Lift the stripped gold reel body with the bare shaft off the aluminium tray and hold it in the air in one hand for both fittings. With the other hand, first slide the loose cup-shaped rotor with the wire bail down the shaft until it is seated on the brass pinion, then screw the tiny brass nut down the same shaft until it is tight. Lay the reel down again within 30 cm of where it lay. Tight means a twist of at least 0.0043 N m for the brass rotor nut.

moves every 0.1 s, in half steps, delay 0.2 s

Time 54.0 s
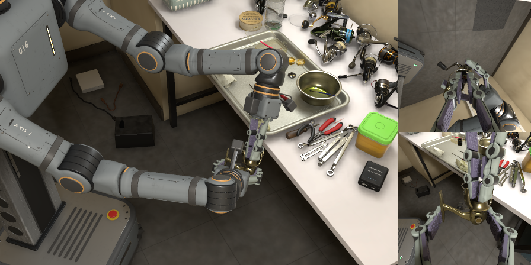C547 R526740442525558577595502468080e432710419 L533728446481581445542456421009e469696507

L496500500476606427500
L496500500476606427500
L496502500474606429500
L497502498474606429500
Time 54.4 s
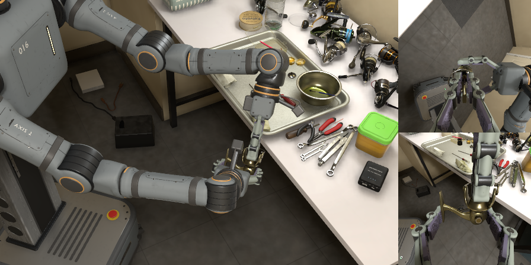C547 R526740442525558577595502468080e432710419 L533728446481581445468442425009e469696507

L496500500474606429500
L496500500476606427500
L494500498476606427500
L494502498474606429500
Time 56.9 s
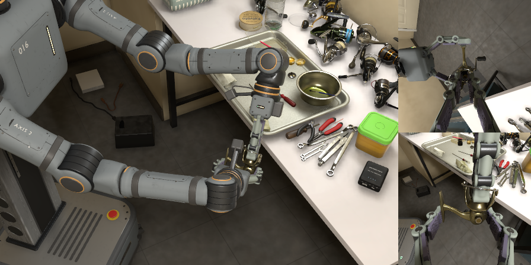C547 R526739442525558577595501468080e432710419 L533728446481581445528558577012e469696507

hold
hold
hold
hold
L497498501506476516500
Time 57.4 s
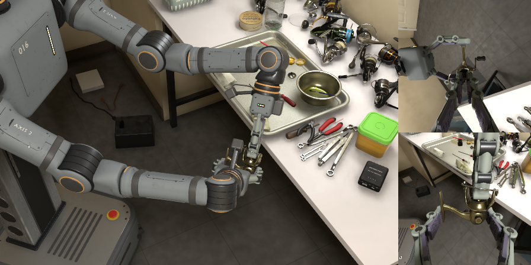C547 R526739442525558578595501468080e432710419 L534727447481581445527558577007e469696508

L497498501514440540500
L496498500520410561500
L494496501525396568500
L494496501526394571500
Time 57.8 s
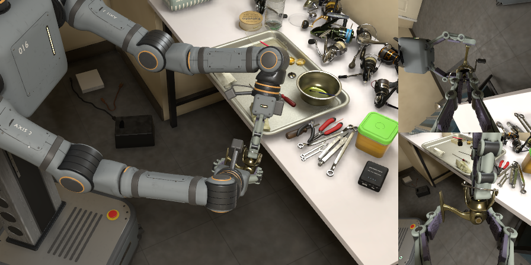C547 R526739442525558577595501468080e432710419 L534727447481582445503556583007e469695508

L496496502526394571500
L496498502526394571500
L497498501524394570500
L497498501524394570500
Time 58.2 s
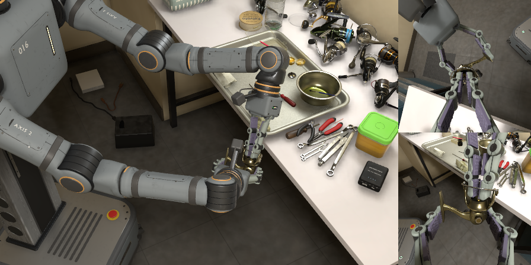C547 R526739442525558577595501468080e432710419 L533727447481582446433530568007e469695508

L497498501524394570500
L496498502526394571500
L496496502526394571500
L496496502526394571500
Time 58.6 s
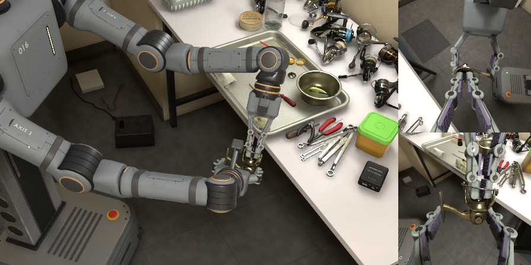C547 R526739442525558577595501468080e432710419 L534727447481582445402486513007e469695508

L497496501526394571500
L496498500524394570500
L496498500524392570500
L494498501524392570500
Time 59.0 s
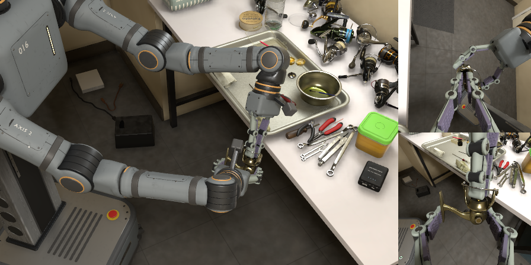C547 R526739442525558577595501468080e432710419 L534727447481582446435448445007e470695508

L496498502524394573500
L496498502524394573500
L497498501524394573500
L497496501524394570500
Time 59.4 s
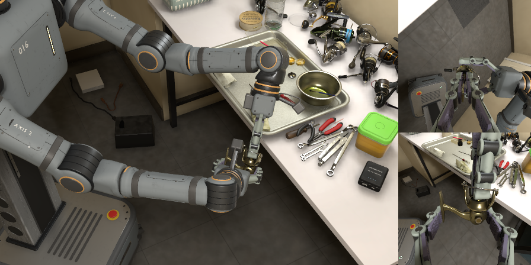C547 R526739442525558577595501468080e432710419 L534727447481581445497444417007e469696508

L497496501524394570500
L496498502526394571500
L496498502526394571500
L494498501526394571500
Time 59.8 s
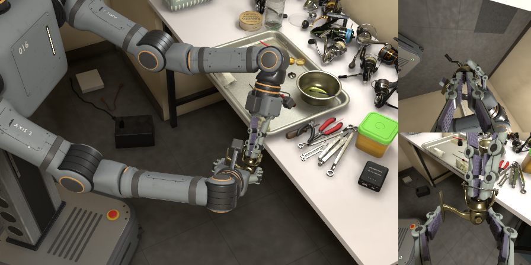C547 R526739442526558578595501468080e432710419 L534727447481581445574475438007e469695508

L496496500524394570500
L496496500524394570500
L497498501526394571500
L496498502526394571500
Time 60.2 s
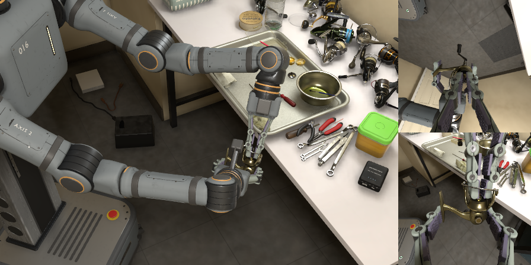C547 R526739442525558577595501468080e432710419 L534727447481581445598514487007e469696508

L496498502526394571500
L496498502519418552500
L496498502511454531500
hold
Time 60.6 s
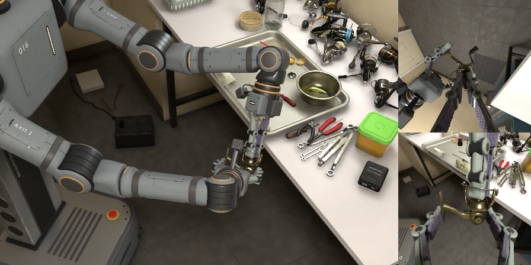C547 R526739442525558577595501468080e432710419 L534727447481582445567551554007e469696508

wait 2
L496498500
L495502497
L494506494498510492500
L494506494490542472500
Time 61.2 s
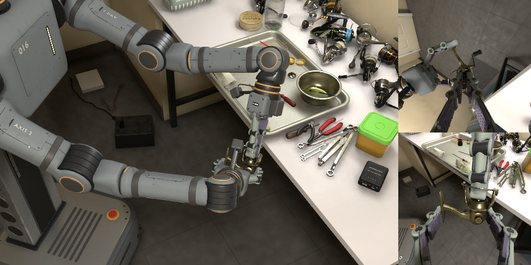C547 R526739442525558577595501468080e432710419 L534727447481582445560554559007e469695508

L495504497481576448500
L496502500476598434500
L496500500474604429500
L496500500474606429500
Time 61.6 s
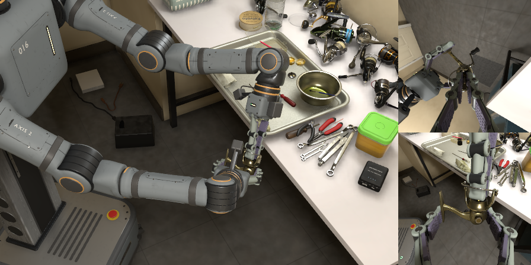C547 R525740442525558577595502467080e432710418 L533728446481582445577547543007e469695507

L496502500474608429500
L496502500474608429500
L496502500474608429500
L496502500473606428500
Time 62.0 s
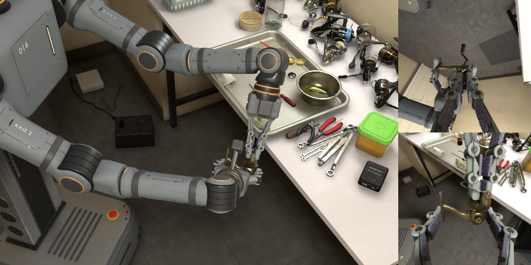C547 R526740442525558577595502467080e432710419 L533728446481581445598509480007e469696507

L496502500474606426500
L496502500474606426500
L496500500476608427500
L496500500474608429500
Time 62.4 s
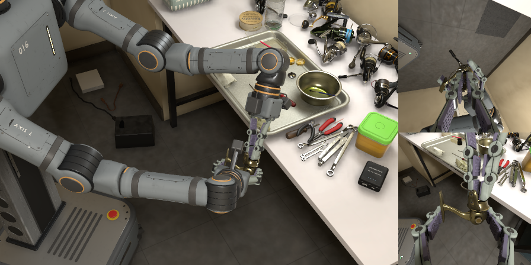C547 R526740442525558577595502467080e432710419 L533728446481581445553461425007e469696508

L496502500474608429500
L496502500474608429500
L496502500476606427500
L496500500474606426500
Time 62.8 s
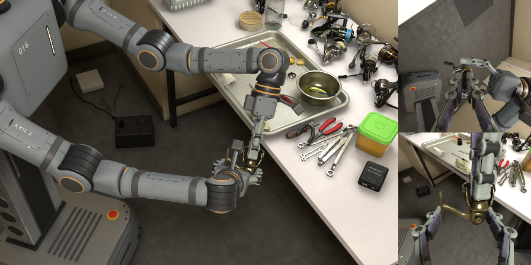C547 R526740442525558577595502467080e432710419 L533728446480581445489442419007e469695507

L494500498473606428500
L495502497474608429500
L497502498476608427500
L497502498476608427500
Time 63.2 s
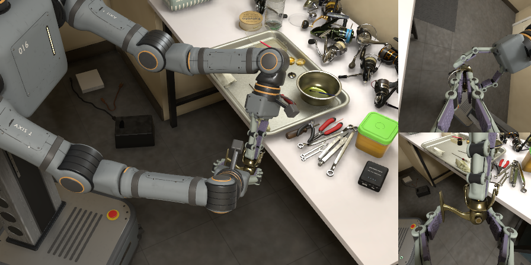C547 R525740442525558577595502468080e432710419 L533728446481581445417456464007e469695507

L496500500476608427500
L496500500474606429500
L496500500473606428500
L494502498473608428500
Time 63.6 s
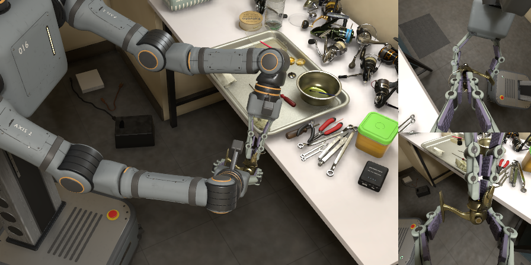C547 R526740442525558577595502467080e432710419 L533728446480582446403491521007e469695507

L496502500474608426500
L496502500476608427500
L496502500474606429500
L494502498474606429500
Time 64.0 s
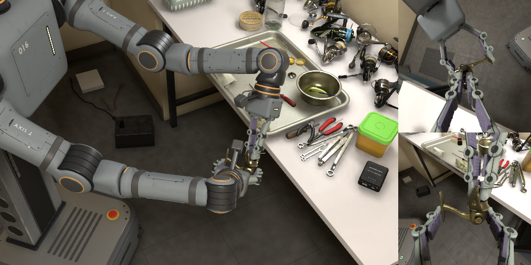C547 R526740442525558577595502468080e432710419 L533728446481582446440534572007e469695507

L494502498477596435500
L494502498485566457500
L496502500492532478500
hold
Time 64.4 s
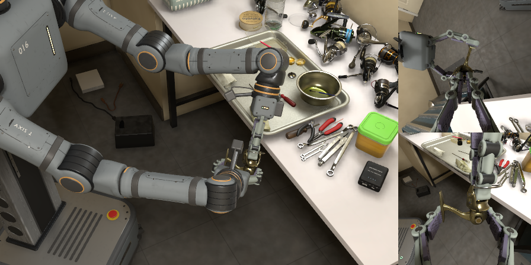C547 R525740442525558577595502468080e432710419 L533728446481582445518557580007e469696507

hold
hold
L497494505
L497490508502494504500
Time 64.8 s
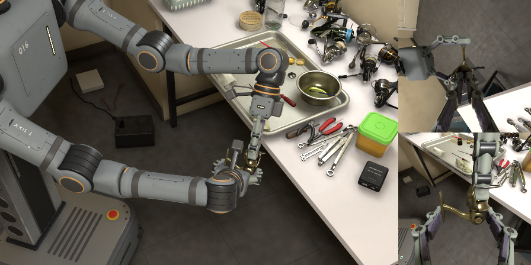C547 R526740442525558577595502468080e432710419 L533728446481582445527558577007e469696507

L498490506508464524500
L498494503516430546500
L496496502521406563500
L496498502525396568500
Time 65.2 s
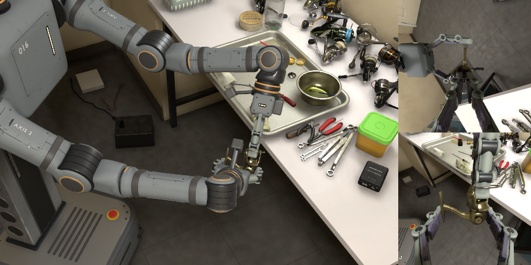C547 R526739442525558578595501468080e432710419 L534727447481582445506556582007e469695508

L496498502526394571500
L496498500526394571500
L496498500524394570500
L496496500524394570500
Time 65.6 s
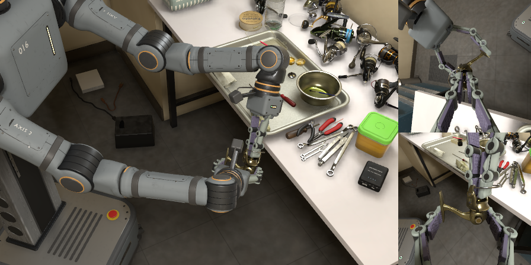C547 R526739442525558578595501468080e432710419 L534727447481582446443536574007e469696508

L496496502524394570500
L496498502526394571500
L496498502526394571500
L497498501526394571500
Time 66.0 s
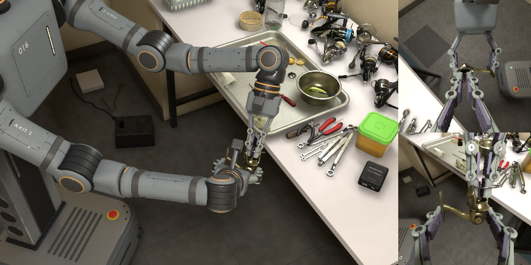C547 R526739442525558578595501468080e432710419 L534727447481582445403494524007e469696508

L497498501524394570500
L497498501524394570500
L496496502524394570500
L496496502526394571500
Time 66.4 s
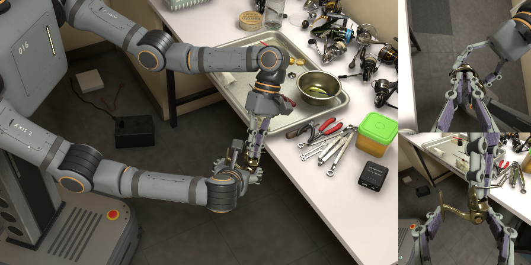C547 R526739442525558577595501468080e432710419 L534727447481582445420455461007e469695508

L496498502526394571500
L497498501526392571500
L497498501524392570500
L496498500524394570500
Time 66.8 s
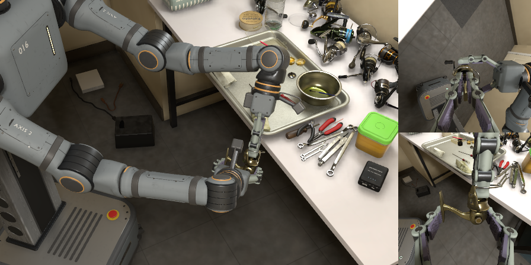C547 R526739442525558577595501468080e432710419 L534727447481582446483443420007e469695508

L494498501524394570500
L494498501524394570500
L496496502526394571500
L496498502526394571500
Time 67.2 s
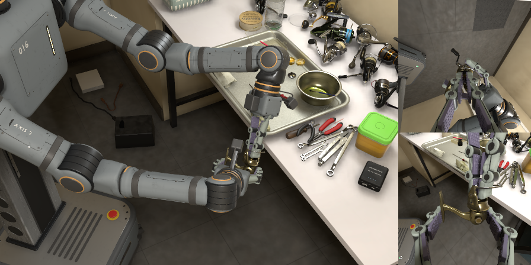C547 R526739442525558578595501468080e432710419 L534727447481582445557464426007e469695508

L497498501524394570500
L497498501524392570500
L497496501524392570500
L496496502524394570500
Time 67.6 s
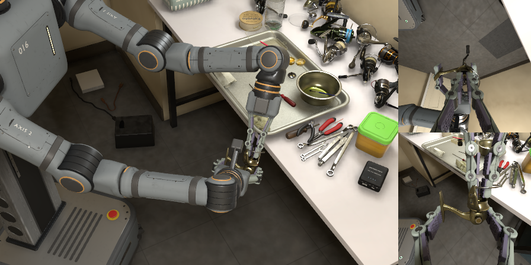C547 R526739442525558577595501468080e432710419 L534727447481582446597506476007e469695508

L496498502524394570500
L496498502523400567500
L497498501516428549500
hold
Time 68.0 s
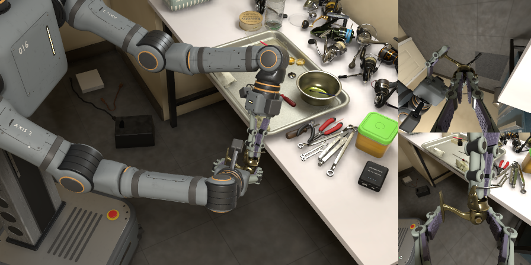C547 R526739442525558577595501468080e432710419 L534727447482582445580545540007e469696508

hold
hold
hold
L496500500
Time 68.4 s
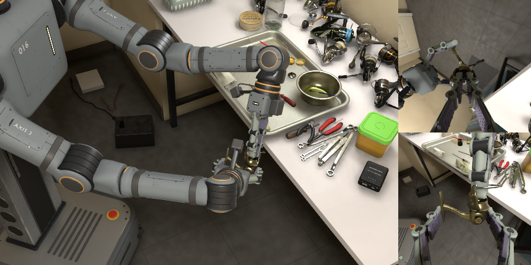C547 R526739442525558577595501468080e432710419 L534727447481582445560554559007e469695508

L493506496
L493508496496518488500
L493506496488552464500
L495504497480584442500
L494502498478602431500
L496500500476608430500
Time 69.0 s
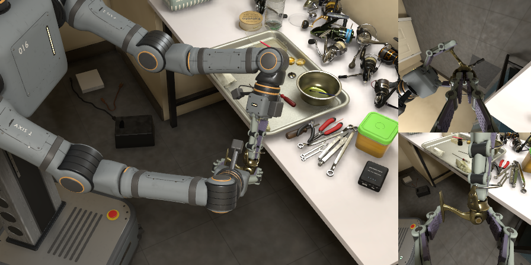C547 R525740442525558577595502468080e432710419 L533728446481582445570550551007e469696508

L494500501474608429500
L494500501474608429500
L494500501476606427500
L496500500476608427500
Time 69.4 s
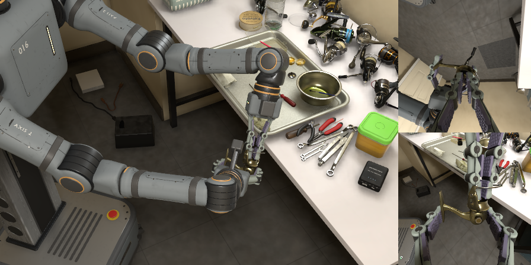C547 R525740442525558577595502468080e432710419 L533728446481582445598517491007e469695507

L496502500476608427500
L497502501474608429500
L496500502474606429500
L496500502474606429500
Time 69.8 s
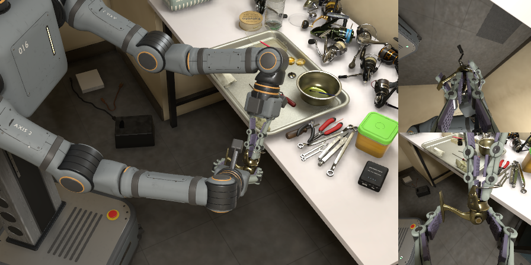C547 R526740442525558577595502468080e432710419 L533728446481582445570472435007e469696507

L496500500476608427500
L496500500476608427500
L496500500476608427500
L496500500476606427500
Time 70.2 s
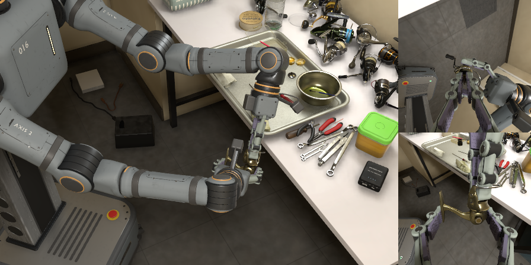C547 R526739442525558577595502468080e432710419 L533728447481581445502444417007e469696508

L497500501476606427500
L497500501476608427500
L496500500476608427500
L496500500474608429500
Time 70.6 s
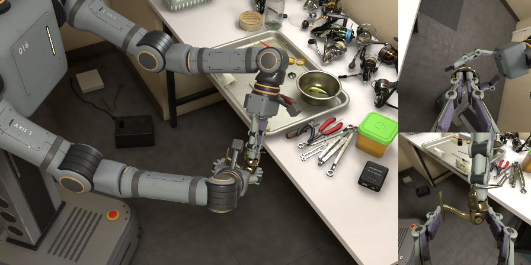C547 R526739442525558577595502468080e432710419 L533728446481581445432449448007e469696508

L496500500474606429500
L497500501474606429500
L496500502476606427500
L496500502476608427500
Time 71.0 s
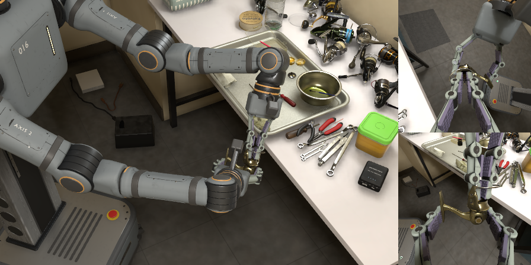C547 R526740442525558577595502468080e432710419 L533728446481581445402483510007e469695507

L496500500476608427500
L496500500476608427500
L496500500476606427500
L496500500474606429500
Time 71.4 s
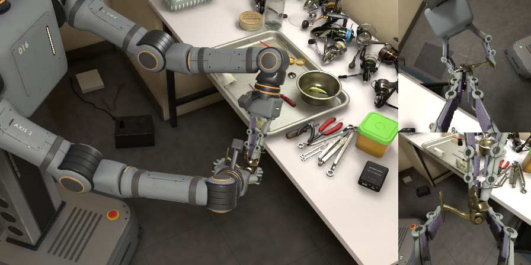C547 R526740442525558577595502468080e432710419 L533728447481582446430527566007e469695507

L497500501474608429500
L496500502479588441500
L496500502486554462500
hold
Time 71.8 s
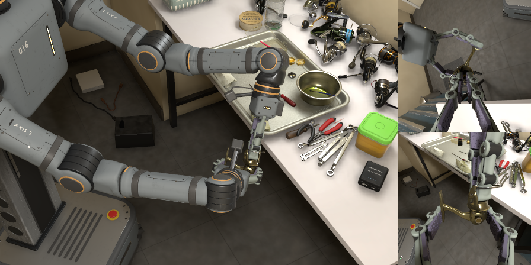C547 R526740442525558577595502468080e432710419 L533728446481582446499555583007e469695507

hold
hold
hold
L497494505
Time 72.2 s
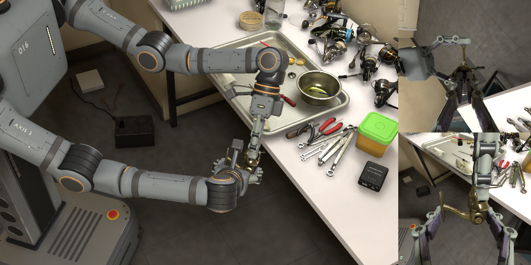C547 R526739442525558577595502468080e432710419 L533728447481581445527558577007e469696508

L497492508502494504500
L498492506509466523500
L498494503517432547500
L496496502523406565500
L496496502524396570500
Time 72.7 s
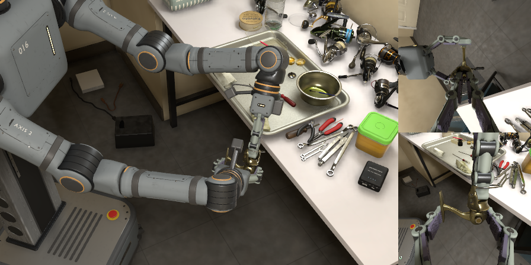C547 R526739442525558577595501468080e432710419 L534727447481582445521558579007e469696508

L496496502524394570500
L496496502526394571500
L496498502526394571500
L496498500526394571500
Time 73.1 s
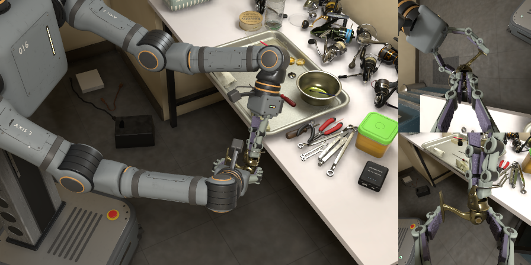C547 R526739442525558577595501468080e432710419 L534727447481581445452541578007e469695508

L496498500526394571500
L496498500526394571500
L496498502524394570500
L496496502524394570500
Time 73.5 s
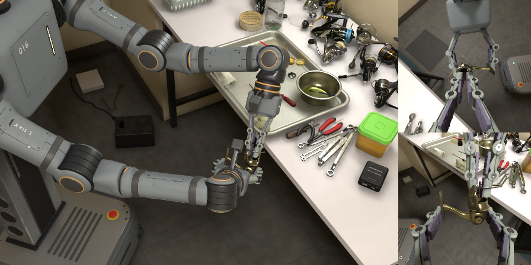C547 R526739442525558577595501468080e432710419 L534727447481581445403494525007e469695508

L496496502524394570500
L497498501524394573500
L497498501524394573500
L497498501524394573500
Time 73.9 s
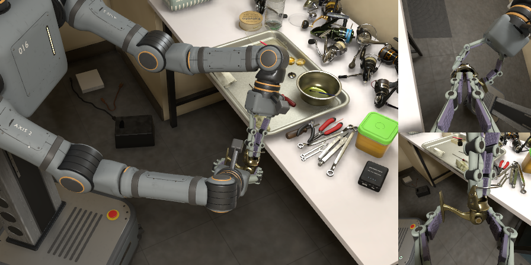C547 R526739442525558577595501468080e432710419 L534727447481581445414459469007e469696508

L496498502526394571500
L496498502526394571500
L494498501524394570500
L496498500524394570500
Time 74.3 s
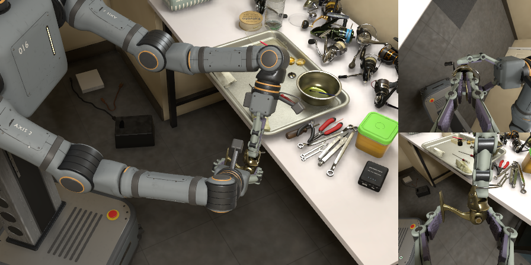C547 R526739442525558577595501468080e432710419 L534727447481581445474441423007e469696508

L497498501524394570500
L497498501526394571500
L496496502526394571500
L496496502524394573500
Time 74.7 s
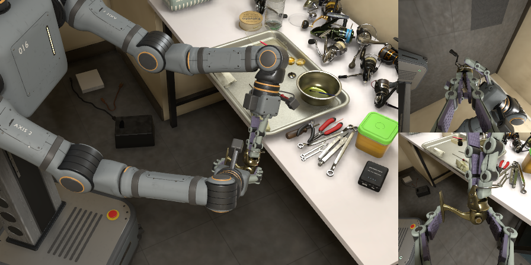C547 R526739442525558577595501468080e432710419 L534727447482581445549459423007e469696508

L496496502524394570500
L497498501524394570500
L496498500524394570500
L496498500526394571500
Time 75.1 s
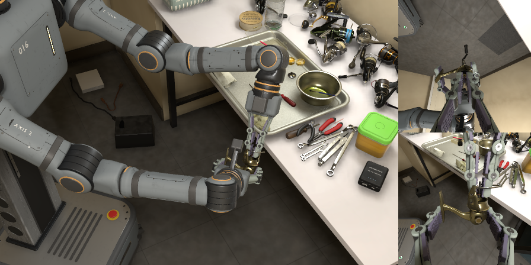C547 R526739442525558577595501468080e432710419 L534727447482581445595500468007e469696508

L496498502526394571500
L496498502523400567500
L496498502515428547500
L497498501508462524500
